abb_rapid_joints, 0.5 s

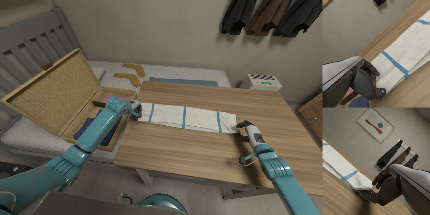R joints -6 31 -2 101 3 -11 30, 508 -346 283, 61 6 -79, 79 -1 61, 23, tips 15 28 124, 21 65 125, 4 66 125. L joints 25 20 -22 96 13 -70 25, 542 204 268, 0 -6 -100, -100 1 0, 39, tips 15 -20 124, 21 -74 126, 4 -74 126. Torso joints 298. Base. Head 8 50. Camera 148 11 833, 64 9 -77, 14 -99 0
T_ROB_R: MoveAbsJ [-6.4,31.0,-2.1,101.4,3.2,-11.1,30.4], vmax, fine, tool0;
T_ROB_R: g_MoveTo 23.0;
T_ROB_R: Set_thumb [15.2,27.7,124.0];
T_ROB_R: Set_index [21.4,65.5,125.2];
T_ROB_R: Set_middle [4.0,65.9,124.9];
T_ROB_L: MoveAbsJ [25.4,19.7,-22.2,96.3,13.3,-69.6,24.9], vmax, fine, tool0;
T_ROB_L: g_MoveTo 38.7;
T_ROB_L: Set_thumb [15.0,-20.0,124.2];
T_ROB_L: Set_index [20.9,-73.6,125.6];
T_ROB_L: Set_middle [4.4,-73.7,125.6];
Set_torso [298.1];
Set_base [0.0,0.0,0.0];
Set_head [8.0,50.0];

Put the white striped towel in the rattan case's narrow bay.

T_ROB_R: MoveAbsJ [-9.2,31.2,-0.6,104.7,3.2,-11.9,30.6], vmax, fine, tool0;
T_ROB_R: g_MoveTo 22.7;
T_ROB_R: Set_thumb [15.2,27.9,124.0];
T_ROB_R: Set_index [21.3,65.7,125.0];
T_ROB_R: Set_middle [4.1,65.9,124.9];
T_ROB_L: MoveAbsJ [25.3,19.7,-22.2,96.5,13.4,-69.7,24.9], vmax, fine, tool0;
T_ROB_L: g_MoveTo 39.0;
T_ROB_L: Set_thumb [14.9,-20.1,124.2];
T_ROB_L: Set_index [20.8,-73.4,125.7];
T_ROB_L: Set_middle [4.4,-74.2,125.6];
